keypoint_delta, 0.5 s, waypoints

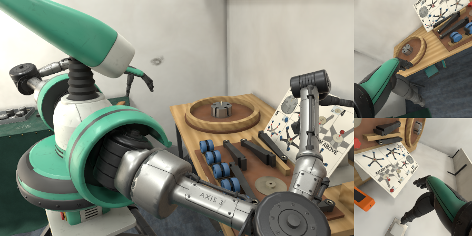R 419 288 657, 91 37 17, -24 15 96, 96, tips 15 -12 123, 21 106 124, 4 106 125, -13 107 122, -28 104 102. L -212 365 1134, 1 100 1, -94 1 -34, 96, tips 15 12 123, 21 -106 124, 4 -106 125, -13 -107 122, -28 -104 102. Base. Camera 637, -4 41 91, 100 9 0

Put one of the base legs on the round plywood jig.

R515553468367643462373625466t500500500i500500500m500500500r500500500 L500499501501500499501499500
